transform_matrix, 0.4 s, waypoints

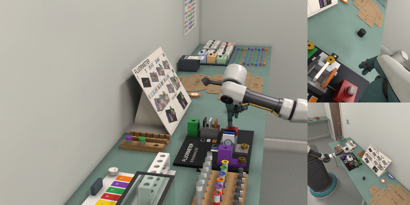R 508 -361 74, -1 0 -100, -2 -100 0, 94, tips 15 -10 124, 21 104 125, 5 95 127, -10 40 66, -21 39 60. Base. Camera 373 1121 670, 27 -90 -34, -96 -28 -3
matrix: 1.000 -0.016 -0.005 0.508 -0.016 -1.000 0.001 -0.361 -0.005 -0.001 -1.000 0.074; gripper: 0.094; thumb: 0.015 -0.010 0.124; index: 0.021 0.104 0.125; middle: 0.005 0.095 0.127; ring: -0.010 0.040 0.066; little: -0.021 0.039 0.060
base: 0.000 0.000 0.000

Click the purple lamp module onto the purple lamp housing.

matrix: 1.000 -0.016 -0.005 0.514 -0.016 -1.000 0.001 -0.363 -0.005 -0.001 -1.000 0.084; gripper: 0.088; thumb: 0.015 -0.001 0.125; index: 0.024 0.093 0.126; middle: 0.006 0.094 0.126; little: -0.021 0.040 0.060
base: 0.000 0.000 -0.001
